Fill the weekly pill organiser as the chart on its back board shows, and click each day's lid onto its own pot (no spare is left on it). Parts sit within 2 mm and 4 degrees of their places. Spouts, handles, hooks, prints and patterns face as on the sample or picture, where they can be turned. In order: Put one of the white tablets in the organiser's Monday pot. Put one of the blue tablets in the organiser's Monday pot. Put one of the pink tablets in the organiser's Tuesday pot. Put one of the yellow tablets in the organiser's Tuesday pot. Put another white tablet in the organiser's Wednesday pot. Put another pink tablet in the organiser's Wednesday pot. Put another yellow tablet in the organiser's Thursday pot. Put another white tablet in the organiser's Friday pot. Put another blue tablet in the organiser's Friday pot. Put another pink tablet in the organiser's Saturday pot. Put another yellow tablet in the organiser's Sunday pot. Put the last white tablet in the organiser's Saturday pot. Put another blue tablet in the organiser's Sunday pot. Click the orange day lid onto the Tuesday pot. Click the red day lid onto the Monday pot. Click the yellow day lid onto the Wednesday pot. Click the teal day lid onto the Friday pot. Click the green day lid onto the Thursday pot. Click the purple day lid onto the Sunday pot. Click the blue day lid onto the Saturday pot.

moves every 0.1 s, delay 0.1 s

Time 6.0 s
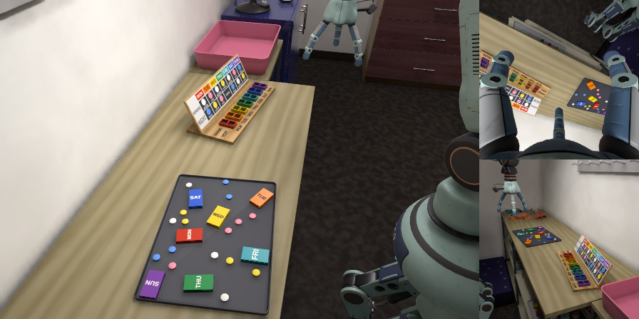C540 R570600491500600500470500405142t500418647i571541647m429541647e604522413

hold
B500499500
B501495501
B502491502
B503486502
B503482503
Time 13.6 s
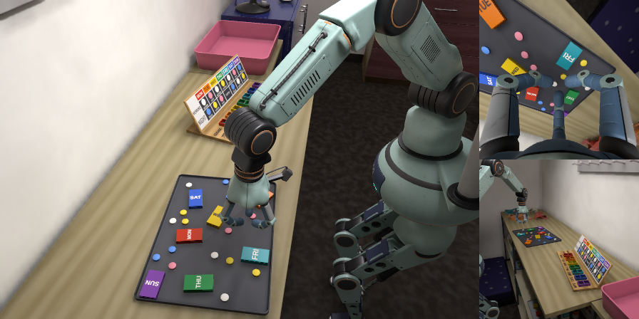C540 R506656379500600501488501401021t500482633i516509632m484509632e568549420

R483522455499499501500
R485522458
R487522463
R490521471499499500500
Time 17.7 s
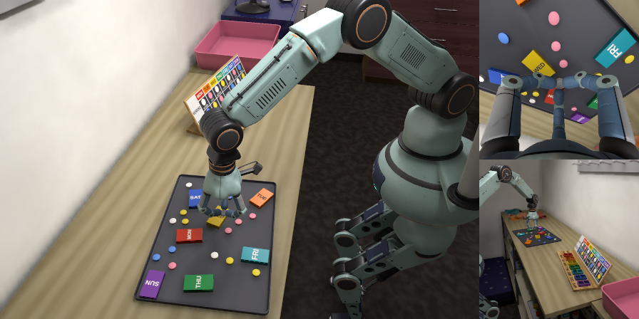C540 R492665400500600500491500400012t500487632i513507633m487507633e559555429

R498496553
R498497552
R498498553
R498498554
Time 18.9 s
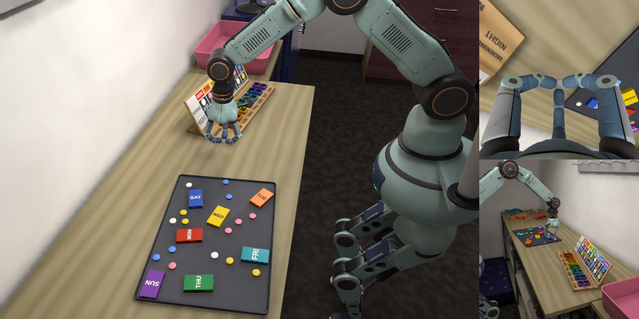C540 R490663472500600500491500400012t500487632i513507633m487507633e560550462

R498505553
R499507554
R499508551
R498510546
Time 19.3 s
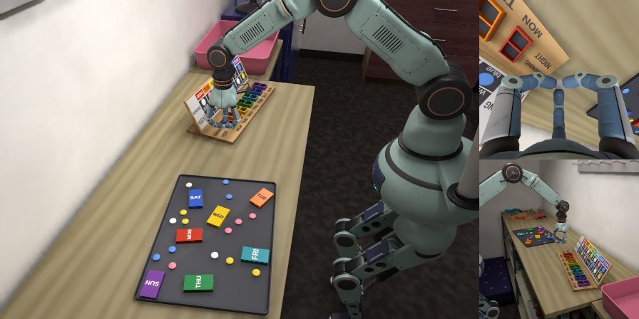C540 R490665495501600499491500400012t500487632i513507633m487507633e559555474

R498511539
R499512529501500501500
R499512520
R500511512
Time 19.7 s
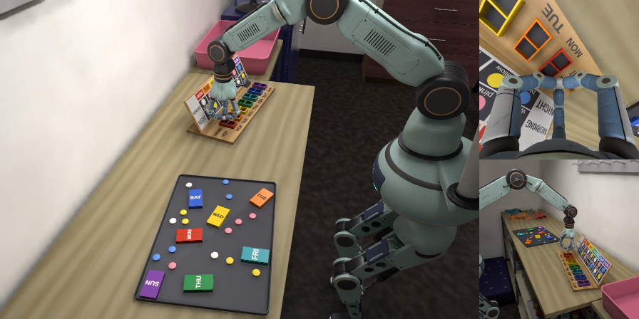C540 R489670513500600500491500400012t500487632i513507633m487507633e557562482

R500508505i496498498
R500505501
hold
hold
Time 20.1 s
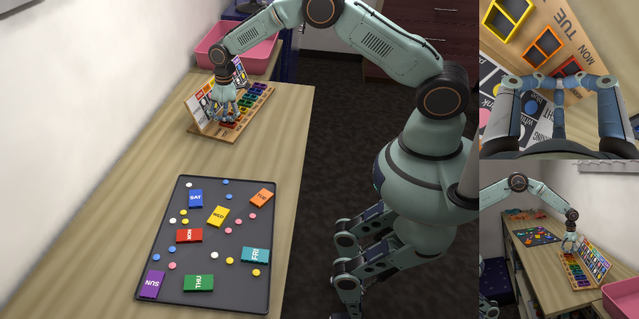C540 R489674516500600500491500400012t500487632i513507633m487507633e556565484

hold
hold
R499504501499500500500
R499507502499500499500
R499506502
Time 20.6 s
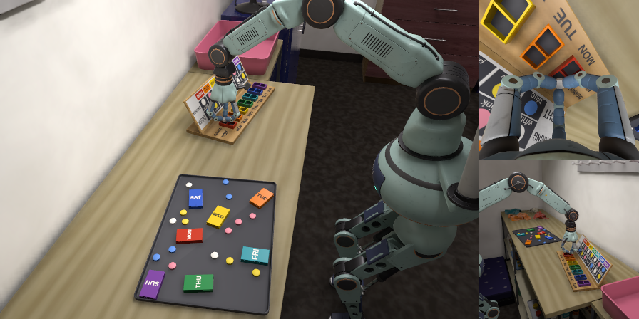C540 R489674516500600500491500400012t500487632i513507633m487507633e556566485

hold
hold
hold
Rt500501499i498499499m502498498
Rt500499500i499500500m501500500
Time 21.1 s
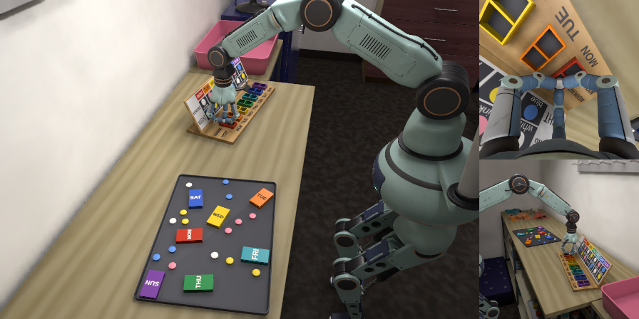C540 R489676516501600499491499400012t500487632i513507633m487507633e555567485

Rt500498500i502501500m498501500
Rt500496500i504502500m496503500
Rt500494500i505503500m495503500
hold
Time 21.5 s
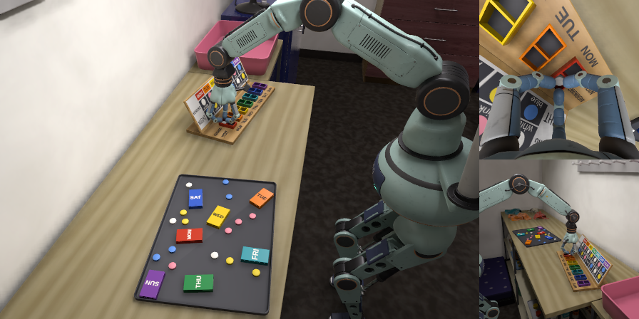C540 R489676516501600499491499400015t500485633i514508633m486508633e555567485

hold
hold
R500496500
R500490499499501500500
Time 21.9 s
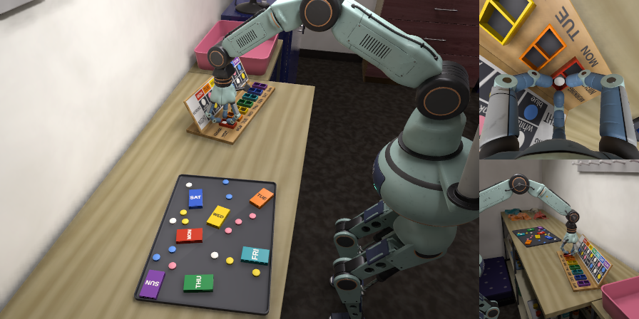C540 R489676516501600499491499400023t500480632i518510633m483510633e555567485

R500483495499503501500t500489501i509506500m490506500
R500477489500504501500t500484506i520512513m480512513
R500474479500507501500t500478513i517510512m483510512
R499474468499512502500t500485512m489507509
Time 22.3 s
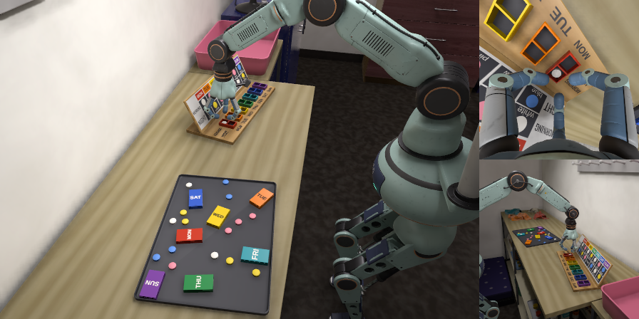C540 R489669514499600499487499401042t500471634i525515636m475514636e557562483

R499478460498516503500i506503504m494504504
R498484456497517503500
R498489453497518503500
R499493454497518502500t500498499
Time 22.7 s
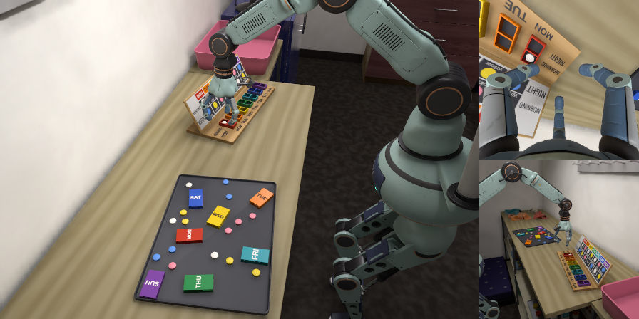C540 R488659498495600497466496406072t500457647i538522646m462522646e562552475

R499496454496518502500t500499500
R498499455496517503500t500499500
R498501454496518503500
R499502453496518502500
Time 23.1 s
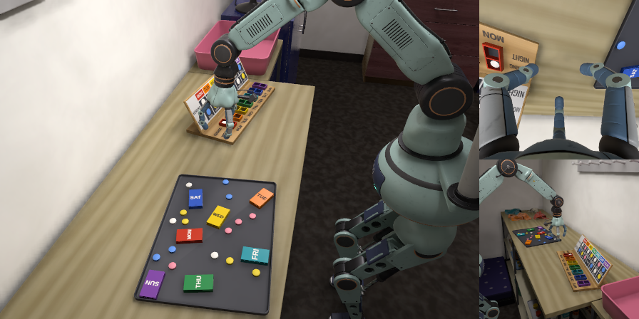C540 R487658477490599495442490419074t500455646i539522647m461523647e564546466

R499505454496518502500
R499508454495518502500
R499509455495517502500
R499511459495515502500
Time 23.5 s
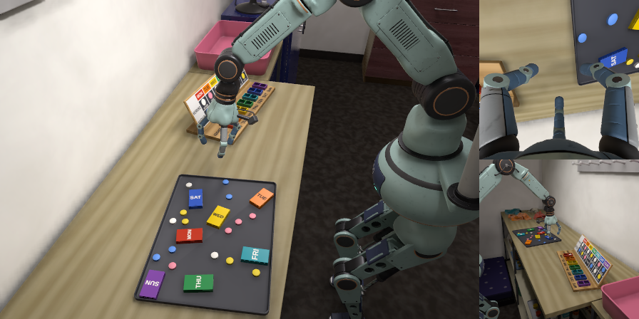C540 R486660457485599493423484439074t500455646i539522647m461523647e565544458

R499513467496512502500
R499515473497510501500
R499514482497507501500
R499512490498504501500
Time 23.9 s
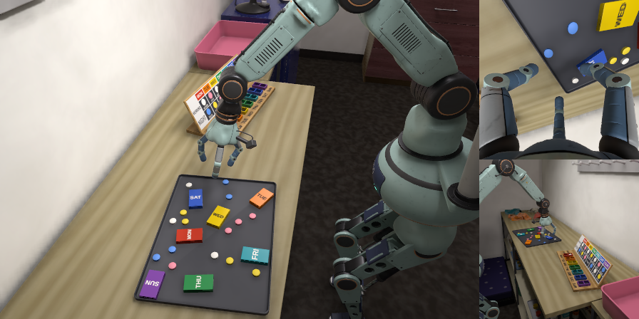C540 R486665441481598491413479456074t500455646i539522647m461523647e563546451

R500508496
R501504499
R500501500500500500500
hold
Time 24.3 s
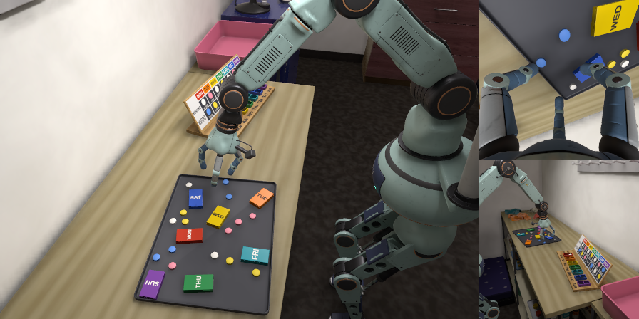C540 R486669439479597490411477460074t500455646i539522647m461523647e561548450

hold
R500507500
R500513501
R500513501
R500510500
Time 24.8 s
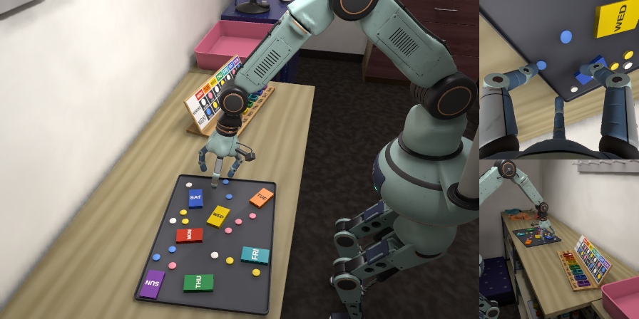C540 R485672439479597490411477460074t500455646i539522647m461523647e560549450

R500506500
R500504500
R498503499
R495502498
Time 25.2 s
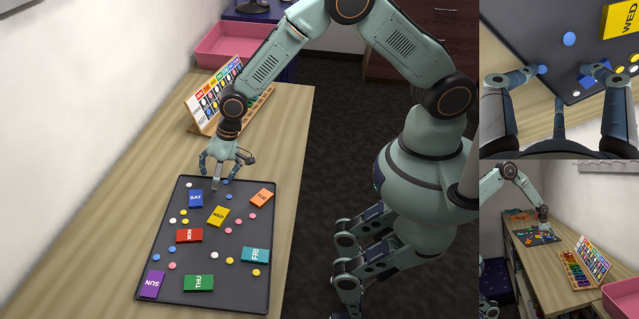C540 R485675439479597490411477460074t500455646i539522647m461523647e558551450

R494501497
R494501497
R494500498
R494500498
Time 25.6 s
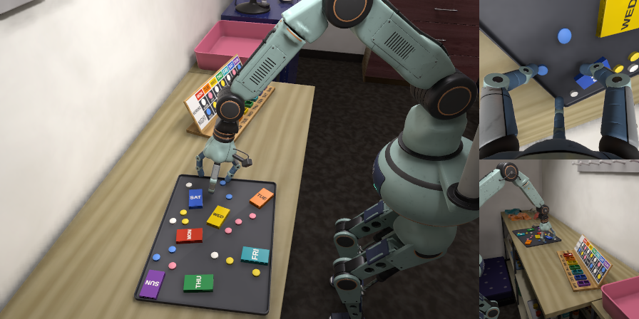C540 R483676438479597491411477460074t500455646i539522647m461523647e557553450

R494500497
R494500497
R494500498
R495499498
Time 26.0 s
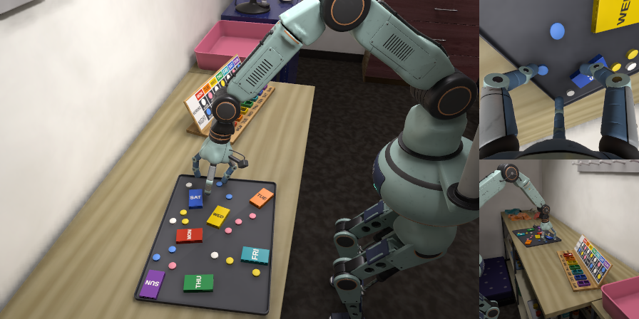C540 R481676437480597491411477460074t500455646i539522647m461523647e556554449

R498496499
R502492501
R504491502501500498500
R504492502502500496500
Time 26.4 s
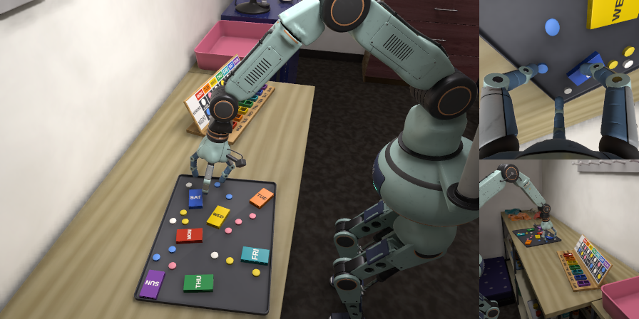C540 R480674436479597491411477460074t500455646i539522647m461523647e556554449

R506496503503500493500
R508499504504500491500
R509503504505500490500
R508505503504500491500t500505496i494497494m505497494
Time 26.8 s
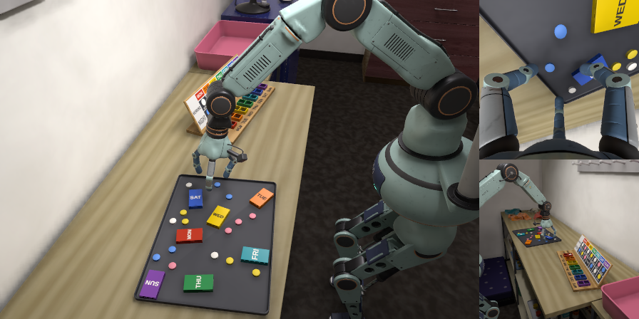C540 R483672438489599495410488459074t500455646i539522647m461523647e556554448

R506507502503500493500t500510492i489494487m510494487
R504507502502500496500t500512488i490494487m511493487
R502504501501500498500t500512490i491495491m510494491
Ri491495497m510494497
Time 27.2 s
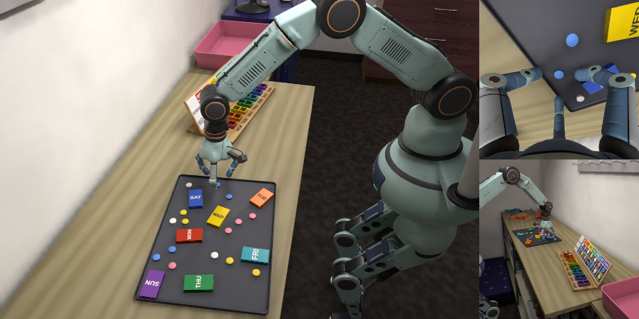C540 R486674439499600500409499459052t500465639i529517636m471517636e554558447

Ri491495499m508495499
Rt500502499i495497500m505497500
Rt500504500i497498500m503498500
Rt500506500
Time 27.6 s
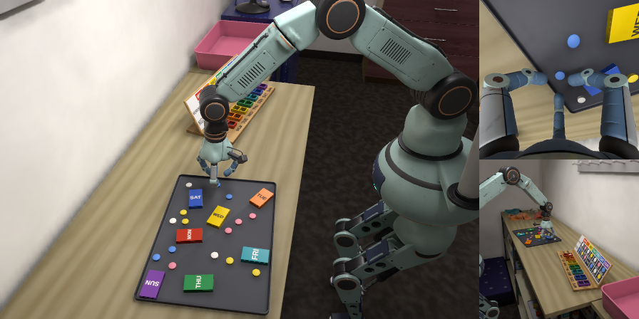C540 R486675439500600500409500459033t500472633i520511633m480511633e554558447

R500502500t500499499i497498498m503498498
R499508500t500503500i499500500m501500500
R499513499t500502499i497499498m503499498
R499514499t500504499i496498498m503498498
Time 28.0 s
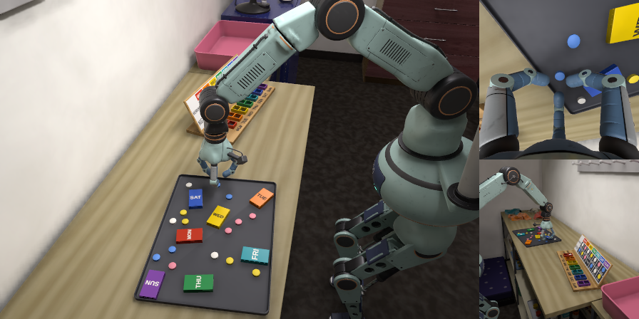C540 R486676439500600500409500459027t500475632i518510632m483510632e553559447

R499512500t500501500i501500500m499501500
R500509500
R500505500m497502502
R500502500
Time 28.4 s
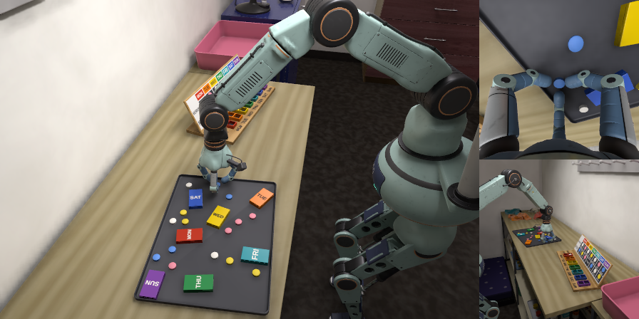C540 R486681439500600500409500459024t500478632i517510632m483510631e551562447

R500501500
Rt500505500i496498500m504497500
hold
Rt500505500m504497500
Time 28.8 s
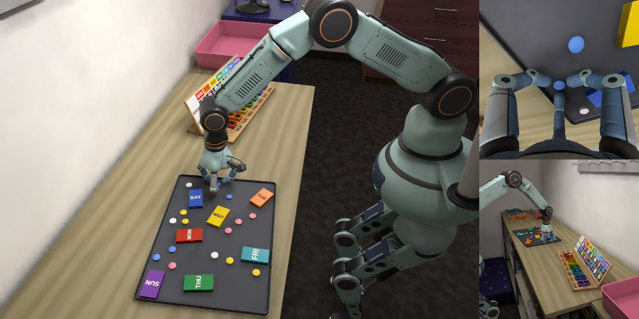C540 R486682439500600500409500459025t500479632i518510632m482511633e551562447

Rt500504500i496498500m504498500
Rt500503500i496498500m504498500
Rt500504500m504498500
Rt500499500i499500500m501500500
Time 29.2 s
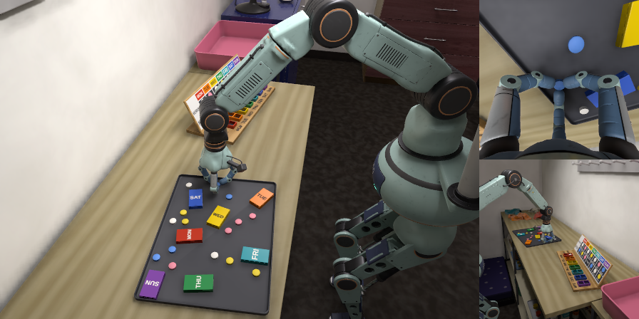C540 R486682439500600500409500459014t500485633i513508633m487507633e551562447

Rt500501498i497498497m503498497
R500500500t500502498i496498497m504498497
R500497500t500502499i498499498m502499498
R501493501
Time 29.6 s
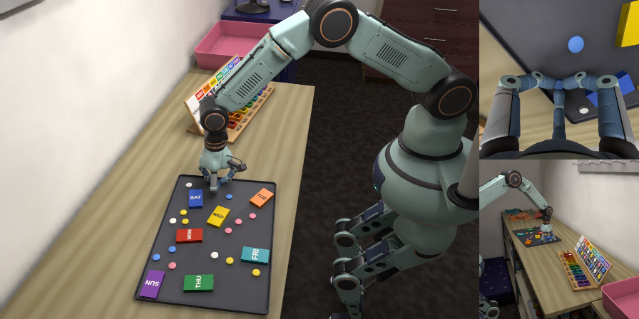C540 R486682439500600500409500459012t500485632i512507632m488507632e551562447

R501487504t500501499
R503482508m501499499
R506478517
R509476526
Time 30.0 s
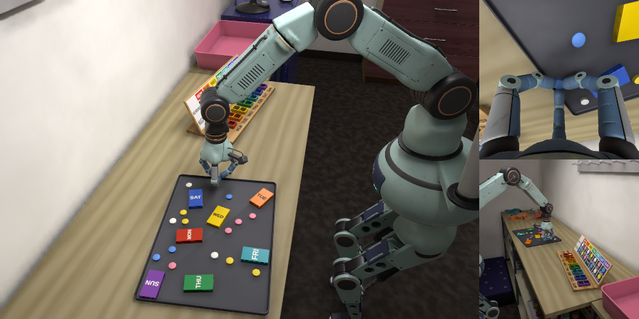C540 R487675442500600500409500459012t500485632i512507631m488507632e553559448

R512478536i499499500
R514480544
R515484548
R514488548i499498499
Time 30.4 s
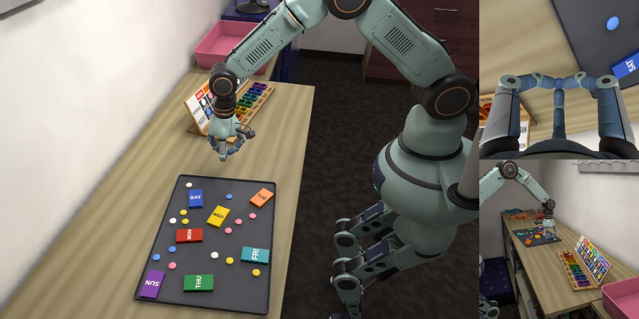C540 R492666459500600499409499459012t500485632i512507632m488507632e560550455

R513493549m502498499
R512497550
R510500550i498499499
R509502551501500500500m501499499
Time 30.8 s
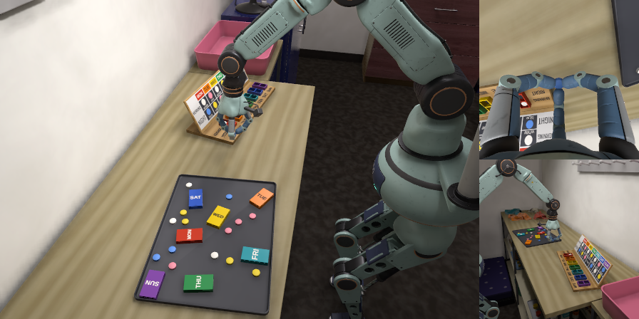C540 R498663480500600499409500459012t500485632i513506632m488506632e564546465

R506506552
R503510550
R498514544t500502499m502499499
R494516536
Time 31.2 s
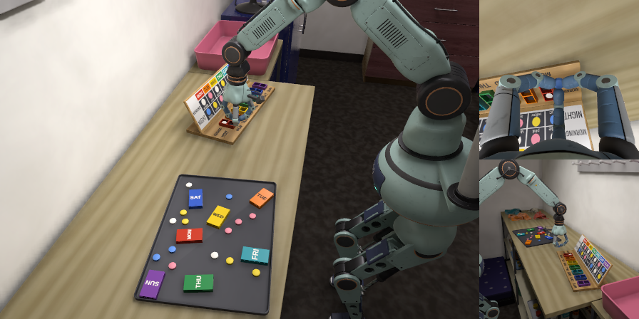C540 R500666503500600499409500459012t500485632i512506632m488506632e564549476

R491516525
R490514515
R491511508
R494507504
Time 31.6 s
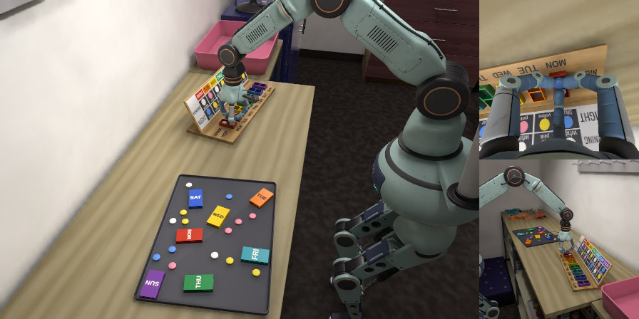C540 R497673513500600500409500459012t500485632i512506632m488506632e560558482

R497504502
hold
hold
hold
R500502500500500502500
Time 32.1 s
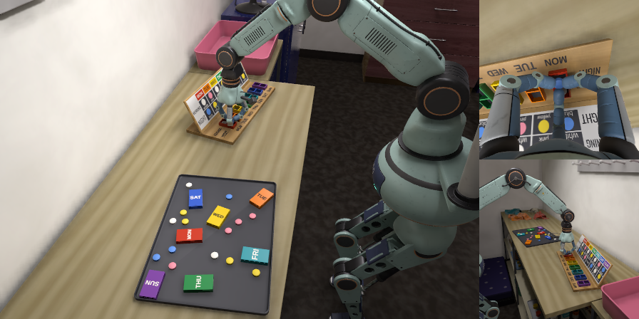C540 R495674513500600500409500459012t500485632i512507632m488506632e559560483

R500504500499500503500
hold
hold
hold
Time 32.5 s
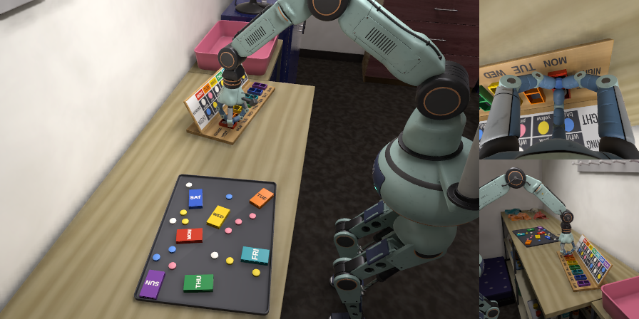C540 R495675513497600499409497459012t500485632i512507632m488506632e559560484

Rt500501500i499499499m501499500
Rt500501500i499500500m501500500
Rt500498500i502501500m498501500
Rt500495500i504502500m496502500
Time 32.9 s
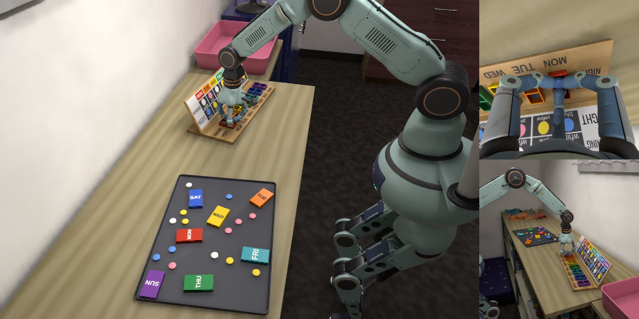C540 R495675513497600499409497459012t500486632i512507632m488507632e559560484

Ri504503500m495503500
Ri503502500
hold
Ri501501500
